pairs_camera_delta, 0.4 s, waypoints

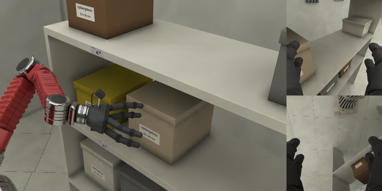R -187 349 506, -1 86 50, -4 -50 86, 126, tips 18 -74 147, 18 74 147, -18 74 147, -18 -74 147. L -17 85 929, 98 18 8, -2 50 -86, 126, tips 18 74 147, 18 -74 147, -18 -74 147, -18 74 147. Camera 792, 1 -86 -50

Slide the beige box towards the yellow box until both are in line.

R: position x=+0 y=+0 z=+0 | L: position x=-7 y=+5 z=-7 rotation rx=+0.0 ry=+0.0 rz=+0.2 thumb thumb_x=+0 thumb_y=+0 thumb_z=+0 middle middle_x=+0 middle_y=+0 middle_z=+0 ring ring_x=+0 ring_y=+0 ring_z=+0
